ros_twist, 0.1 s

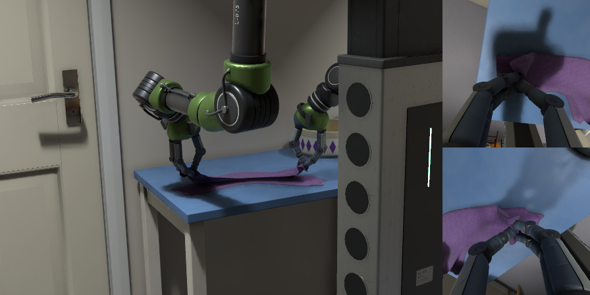R 335 -121 56, 9 7 -99, -78 -61 -12, 0, tips 0 -8 145, 12 4 146, -12 4 147. L 447 167 56, 1 -12 -99, 9 -99 12, 0, tips 0 7 145, 12 -4 146, -12 -4 146. Camera -1026 970 528, 83 -51 -24, -53 -85 -3

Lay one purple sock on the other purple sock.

right_twist: {linear: {x: -0.024, y: 0.011, z: -0.064}, angular: {x: 0.00, y: 0.00, z: 0.00}}
right_gripper: {position: 0.000}
right_thumb: {thumb_x: 0.000, thumb_y: 0.000, thumb_z: 0.000}
right_index: {index_x: 0.000, index_y: 0.000, index_z: 0.000}
right_middle: {middle_x: 0.000, middle_y: 0.000, middle_z: 0.000}
left_twist: {linear: {x: -0.023, y: 0.011, z: -0.064}, angular: {x: 0.00, y: 0.00, z: 0.00}}
left_gripper: {position: 0.000}
left_thumb: {thumb_x: 0.000, thumb_y: 0.000, thumb_z: 0.000}
left_index: {index_x: 0.000, index_y: 0.000, index_z: 0.000}
left_middle: {middle_x: 0.000, middle_y: 0.000, middle_z: 0.000}
